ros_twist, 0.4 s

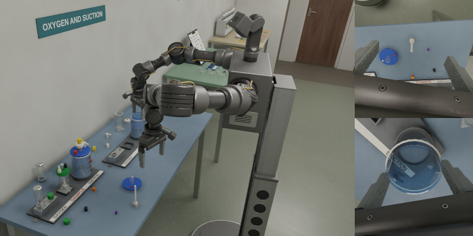R 653 -239 171, 0 0 -100, 78 -63 0, 87. L 390 381 306, 0 0 -100, 43 90 0, 110. Base. Camera 108 1420 1052, 16 -87 -46, -98 -21 6

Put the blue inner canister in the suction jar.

right_twist: {linear: {x: 0.000, y: 0.000, z: -0.009}, angular: {x: 0.00, y: 0.00, z: 0.00}}
right_gripper: {position: 0.084}
left_twist: {linear: {x: 0.000, y: 0.000, z: 0.000}, angular: {x: 0.00, y: 0.00, z: 0.00}}
left_gripper: {position: 0.110}
cmd_vel: {linear: {x: 0.000, y: 0.000}, angular: {z: 0.000}}
